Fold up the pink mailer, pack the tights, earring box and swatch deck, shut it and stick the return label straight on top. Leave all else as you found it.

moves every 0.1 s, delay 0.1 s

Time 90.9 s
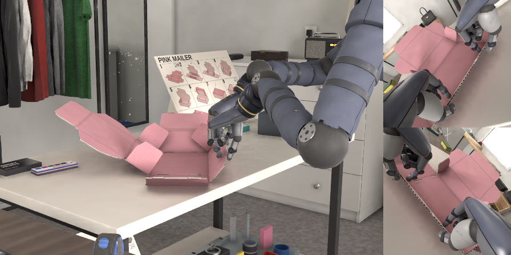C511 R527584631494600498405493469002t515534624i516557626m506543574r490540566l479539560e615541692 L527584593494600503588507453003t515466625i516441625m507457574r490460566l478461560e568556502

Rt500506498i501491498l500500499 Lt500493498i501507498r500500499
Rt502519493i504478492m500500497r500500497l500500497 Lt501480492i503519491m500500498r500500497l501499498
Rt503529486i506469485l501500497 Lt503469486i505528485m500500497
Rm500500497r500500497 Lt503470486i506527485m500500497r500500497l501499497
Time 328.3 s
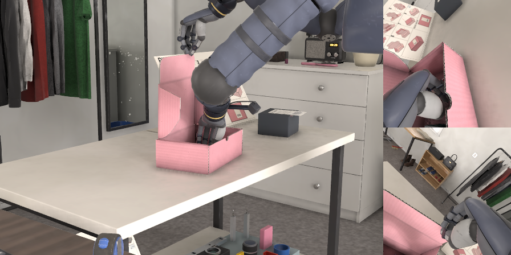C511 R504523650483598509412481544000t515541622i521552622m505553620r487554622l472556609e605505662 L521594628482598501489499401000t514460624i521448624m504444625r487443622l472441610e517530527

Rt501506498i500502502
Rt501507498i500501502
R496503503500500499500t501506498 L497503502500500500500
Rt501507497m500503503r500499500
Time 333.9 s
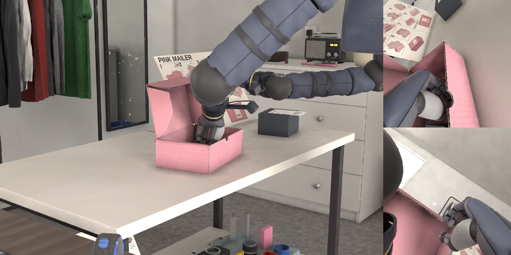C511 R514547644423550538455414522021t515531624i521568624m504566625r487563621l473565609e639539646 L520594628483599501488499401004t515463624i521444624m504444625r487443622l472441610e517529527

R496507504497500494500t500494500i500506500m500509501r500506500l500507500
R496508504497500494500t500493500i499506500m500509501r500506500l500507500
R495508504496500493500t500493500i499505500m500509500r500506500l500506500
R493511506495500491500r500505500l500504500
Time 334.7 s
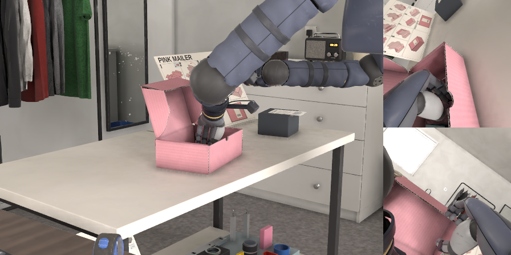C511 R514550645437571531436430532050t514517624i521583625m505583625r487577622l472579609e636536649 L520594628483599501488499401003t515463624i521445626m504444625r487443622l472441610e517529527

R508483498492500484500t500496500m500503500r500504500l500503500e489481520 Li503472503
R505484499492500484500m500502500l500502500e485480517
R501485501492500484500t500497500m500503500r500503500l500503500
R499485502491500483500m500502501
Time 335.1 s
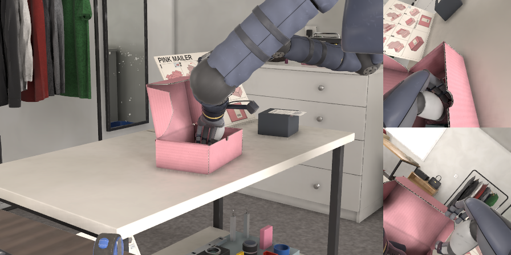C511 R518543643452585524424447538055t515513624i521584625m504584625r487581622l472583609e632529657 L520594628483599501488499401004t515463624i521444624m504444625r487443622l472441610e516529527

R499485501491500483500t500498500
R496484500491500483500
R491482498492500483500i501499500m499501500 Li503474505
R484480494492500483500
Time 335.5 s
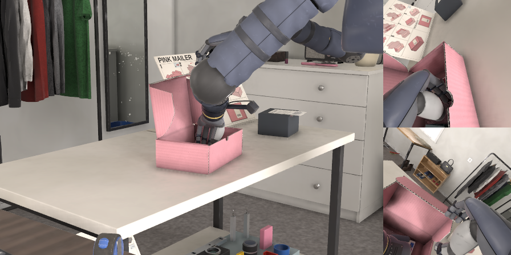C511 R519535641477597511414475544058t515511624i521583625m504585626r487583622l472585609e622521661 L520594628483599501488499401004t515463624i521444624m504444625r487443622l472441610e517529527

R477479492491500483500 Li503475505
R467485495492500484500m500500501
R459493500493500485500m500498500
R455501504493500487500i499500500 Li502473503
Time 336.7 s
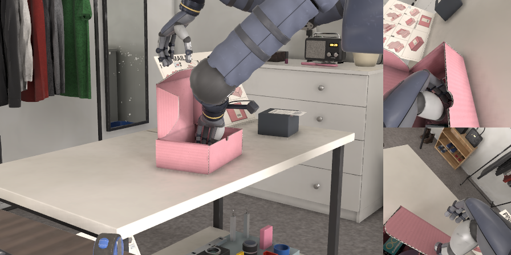C511 R495528638515599492412517544057t515511624i521583625m504583625r487583622l472585609e585496647 L520594628483599501488499401003t515463624i521444625m504444625r487443622l472441610e517529527

R498508503 L499498496i503472504
R498511503e501500502 L498481492497499502500
Re501498503 L495474477501497507500i501485501
L494473459504494511500i498515499
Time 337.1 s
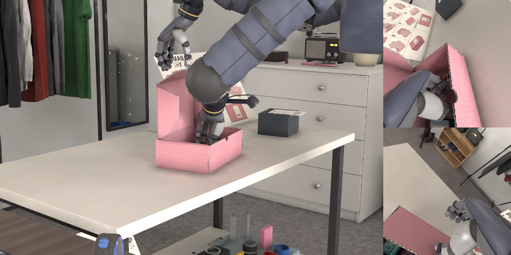C511 R494531639516598492412518544057t515511624i521583625m504583625r487583622l472585609e586497647 L519589626481598499489497401017t515463624i524418629m504444625r487443622l472441610e515528525

R502499497500500500500 L499471452503495510500i497524497
L500466455502497506500i498522497
L495471456502496501500i499512497
L489480453503494497500
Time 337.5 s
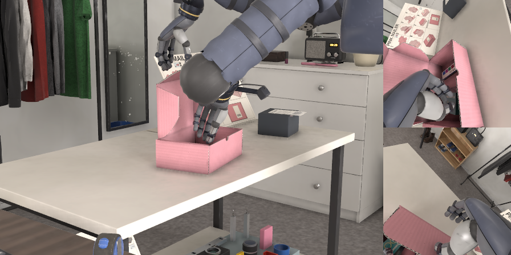C511 R495531638516598492412518544057t515511624i521583625m504583625r487583622l472585609e586496648 L518577608470595502495501400006t515463624i521439627m504444625r487443622l472441610e513525506

L482488450504492494500
R501502498 L478493449505491492500
R505509496e505503504 L472496455505491492500e499461455
R510516495e509508507 L465498469504492492500
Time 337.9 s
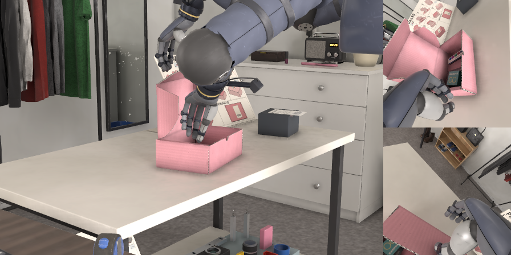C511 R495532639516598492412518544057t515511624i521583625m504583625r487583622l472585609e586497648 L510571585478597506508508401004t515463624i521444625m504444625r487443622l472441610e512513482

R515517494 L457501495503494492500
R518514493 L453503518502496493500
R519512492 L451504527501497493500
R519512491 L450503527501497494500
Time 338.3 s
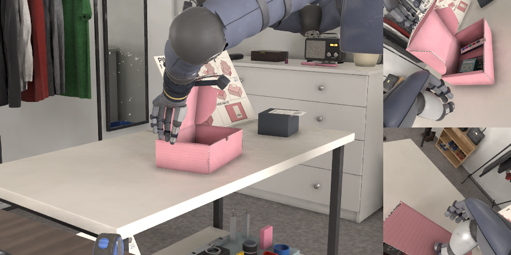C511 R501538635515598492412517544057t515511624i521583625m504583625r487583622l472585609e591501651 L492571585489599508518510402004t515463624i521444625m504444625r487443622l472441610e509505479

R519512491 L451503527501497494500
R518513491 L457505529501499494500
R516517492500500501500 L473510538501505496500
R514520493501500502500 L490516546501511499500
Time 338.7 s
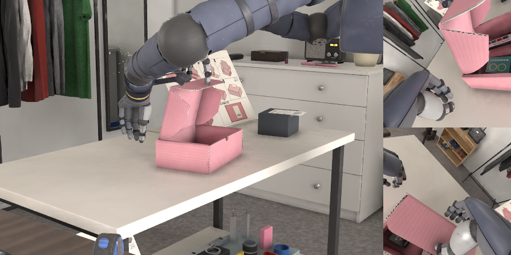C511 R509543631515598492412517544057t515511624i521583625m504583625r487583622l472585609e597507653 L472573597498600510520510403004t515463624i521444625m504444625r487443622l472441610e503507495

R513520494502500503500 L508518549500515500500
R513521494502500504500m501499500 L520516547500516501500
R514522494503500505500t500502500i501499500 L529513544500516501500
R513520494503500506500r500497500l500497500 L530511537500514501500
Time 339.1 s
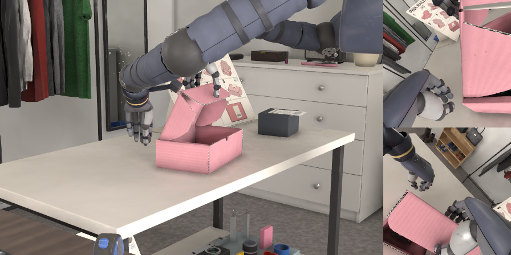C511 R514550629511599494411512545060t515508624i521584625m504584625r487583622l472585609e603514654 L475580616501599510501510401004t515463624i521444625m504444625r487443622l472441610e504514517

R508513496502500504500t501510500i500496500m500498500r500495500l500495500e511507503 L519506522
R502506499 L506502507500502500500
Rr500499500
Ri500496500m499497500r501499500l500499500
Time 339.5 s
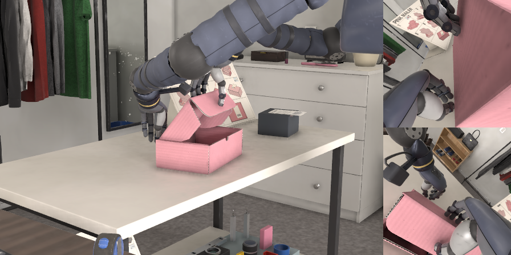C511 R517555628505600497411505545057t515511625i521582625m504583625r487580622l472580609e608517656 L483583626502600510488510401004t515463624i521444625m504444625r487443622l472441610e506517528

Rt501507500i500496500l500499500
hold
R501505501501500502500t501506500i500497500m500498500r500499500l500499500
R502509500503500505500t500504500i500498500m500499500
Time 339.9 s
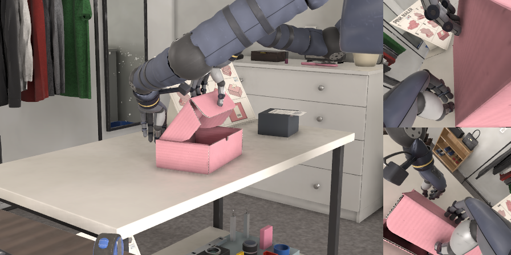C511 R517555628504600497411505545054t515512625i521581625m504582625r488579622l472579609e608517656 L483583626502600510488510401004t515463624i521444625m504444625r487443622l472441610e506517527

R504512500504500507500t500502500i500499500
R505514501504500508500t499500500i500501500m500501500r500501500l500501500
R503511501503500506500t500499500i500503500m500502500r500502500l500502500
Ri500502500
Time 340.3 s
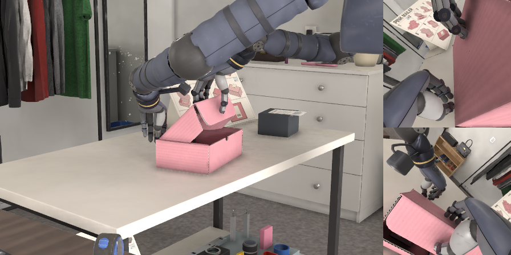C511 R519560627494600503411493544056t516510625i521581625m504582625r488579622l472579609e613521656 L483583626502600510488510401004t515463624i521444625m504444625r487443622l472441610e506517527

R499503502
hold
hold
R500507501503500507500t499501500i500498500m500498500r500501500l500503500 L505501498
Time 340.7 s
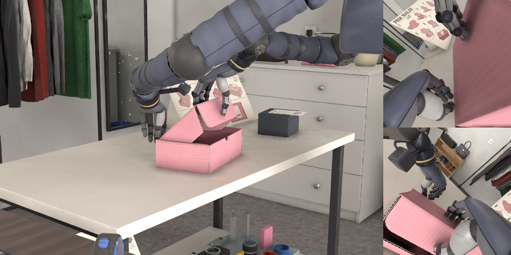C511 R519561627493600503411492544059t516508625i521582625m504583625r488581622l472581609e614522656 L483583626502600510488510401004t515463624i521444625m504444625r487443622l472441610e506517527

R502514501507500513500t500508500i500496500r500497500l500499500 L509502496500499500500
R504518499508499515500 L507502496
R505517499507499514500t500510500
R506517497505500511500r500498500 Lt503501501
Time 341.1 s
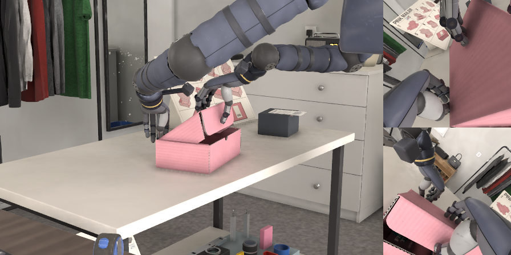C511 R520566627476596511413473542055t515510625i521580625m504582625r488578622l472580609e620527655 L485583625501599510489510401003t512462624i521444625m504444625r487443622l472441610e506517525

R506517497504500508500
R507516497502500503500t501507499i500496500m500497500l500498500e509506497 Lt504501501
R508515496499500499500t501506500i500497500m500498500r500499500 Lt505500500
R507511496498500496500t500501500i500499500m500499500r500499500l500499500
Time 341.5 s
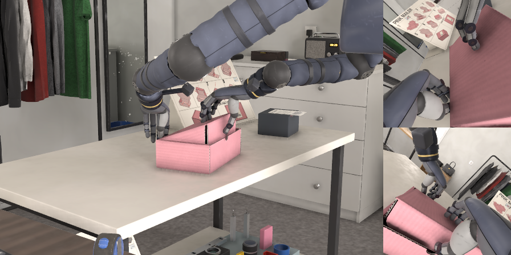C511 R522571626467593516416464541055t515511625i521580625m504583625r488578622l472579609e627531653 L485583625501599510489510401004t514463625i521444625m504444625r487443622l472441610e506517525

R507509495498500495500t500499500i500500499r500501500l500502500
R507506496498500496500t500498500i500502500m500500499r500502500l500503500
R507506495498500496500t500499500i500501500m500499500
R507509496497500494500t500498500i500502500m500501500r500502500l500503500
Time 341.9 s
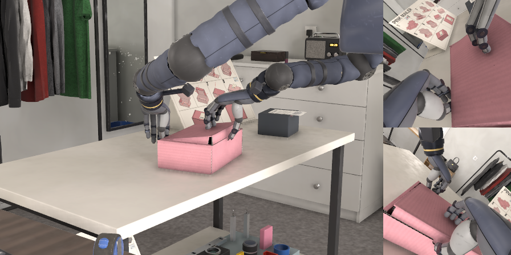C511 R526575624473595513414470542058t515510625i521581625m503585625r488579622l472580609e628532652 L486583625502600510489510401004t517463624i521444625m504444625r487443622l472441610e506517525

R507512496496500492500t500498500i500502500m500501500r500503500l500503500 L498498499
R505512498497500494500 L488486494t500499500e493490495
R502511499 L479472488t499500500
R502509500499500498500 L481462480t498500500
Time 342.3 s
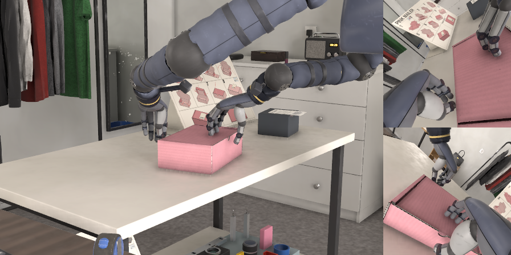C511 R528578622480598509412478543062t515508625i521583625m503588625r488582622l472583609e628532652 L482579623501600510489510401004t517463624i521444625m504444625r487443622l472441610e505516524

R501507500m501497500 L489460474
R500494501 L493459472
R500480501m501495501e494492508 L495463474
R499467501500500499500i500501500m500498500r500504500l500504500e492488510 L498477484
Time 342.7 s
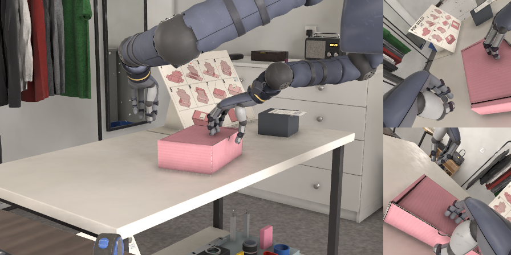C511 R529577622481598508412479543062t515508625i521584625m504586625r488582622l472584609e628532652 L478562612501599510489510401004t515463624i521444625m504444625r487443622l472441610e501508512

R500466500i500502500m500501500r500505500l501502500e493489508 L500491495
R500479500e495494504 L501498500
R500493501l500502500
Rl500502500
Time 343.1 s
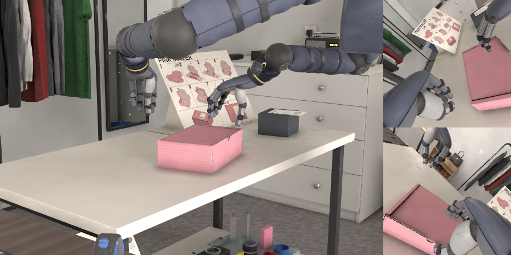C511 R529566622482598509412480543063t515508625i521586625m504586625r488587622l473586609e625528655 L478558609502600510489510401004t515463624i521444625m504444625r487443622l472441610e500505507

Rl500502500
hold
hold
R501499499
R502499499
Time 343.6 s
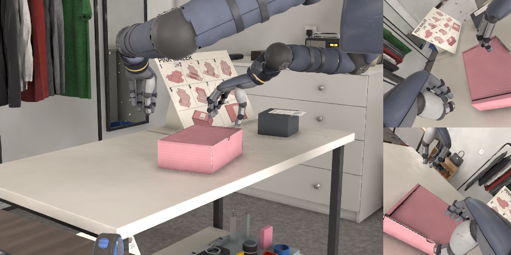C511 R529566622482598509412480543063t515508625i521586625m504586625r488587622l472589609e625528655 L478558609502600510489510401004t515463624i521444625m504444625r487443622l472441610e500505507

hold
hold
hold
hold
R501500500499500499500
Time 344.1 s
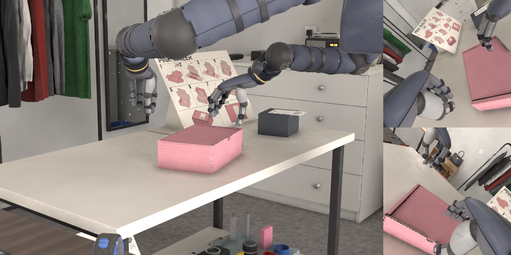C511 R529565622482598509412480543063t515508625i521586625m504586625r488587622l472589609e626528655 L478558609502600510489510401004t515463624i521444625m504444625r487443622l472441610e500505507

R502501500498499498500e503502499
R503503500497497497500e507505497
R504505500495496496500e509508496
R505505501494495496500e511509495
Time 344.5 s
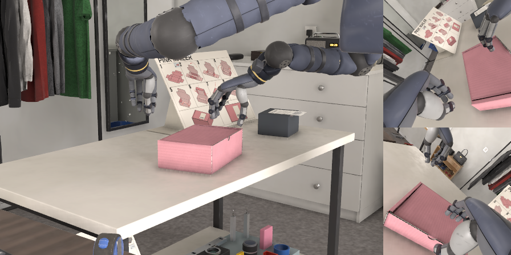C511 R530566622485599505410485541063t515508625i521586625m504586625r488587622l472589609e627529655 L478558609502600510489510401004t515463624i521444625m504444625r487443622l472441610e500505507

R506504502492494496500e514510493
R508505503491493496500e517511492
R509504504490492497500e519512491
R510503507489492499500e521513490
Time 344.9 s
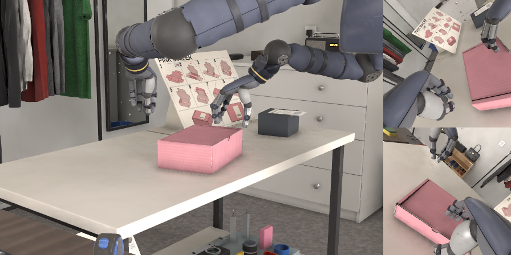C511 R533568622491599493406494535063t515508625i521586625m504586625r488587622l472589609e633534652 L478558609502600510489510401004t515463624i521444625m504444625r487443622l472441610e500505507

R511501510488492501500e524513488
R512499514489492504500e526513487
R514497519490493507500e528511487
R516496525490494509500e530510486
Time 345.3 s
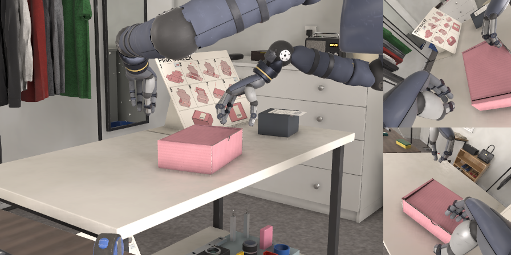C511 R538568627490596474403496522063t515508625i521586625m504586625r488587622l472589609e643539647 L478558609502600510489510401004t515463624i521444625m504444625r487443622l472441610e500505507

R518494530492496512500e531509484
R521493536495498515500e533508484
R524492542498501516500e533506484
R528491548500504517500e533503484
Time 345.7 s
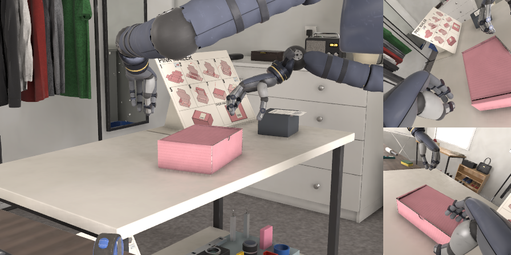C511 R546565640474589463404480519063t515508625i521586625m504586625r488587622l472589609e656543641 L478558609502600510489510401004t515463624i521444625m504444625r487443622l472441610e500505507

R533489551503506517500e533501483
R538488554507508516500e532499484
R542488556509510515500e531498485
R545487556511512513500e530496485
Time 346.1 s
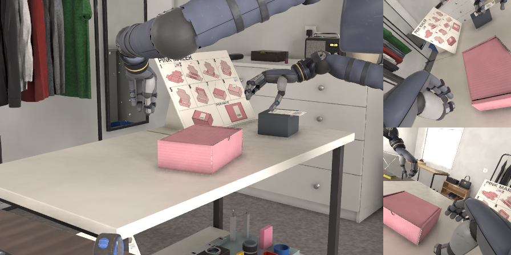C511 R560560664449582473414455526063t515508625i521586625m504586625r488587622l472589609e671544634 L478558609502600510489510401004t515463624i521444625m504444625r487443622l472441610e500505507

R547486554513513511500
R549485550513513509500
R549485546513513507500e524493489
R547485541513512505500e522492491
